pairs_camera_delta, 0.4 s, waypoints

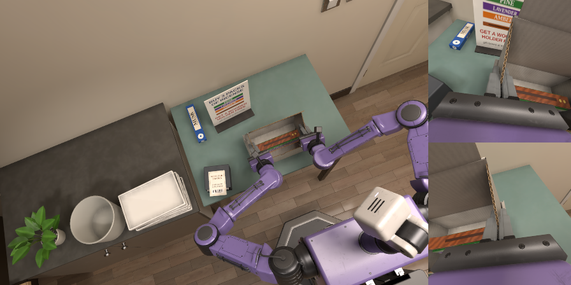R 390 -68 1392, -18 -63 76, 95 -31 -3, 6. L 170 19 1399, -27 -60 76, 90 -43 -3, 6. Base. Camera 1488, -16 -32 -93

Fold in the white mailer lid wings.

R: position x=+12 y=+19 z=+20 rotation rx=+14.4 ry=-5.6 rz=-3.4 grip=-6 | L: position x=+6 y=+21 z=+21 rotation rx=+14.1 ry=-6.2 rz=+3.0 grip=-6 | base forward=+0 left=+0 turn_left=+0.0
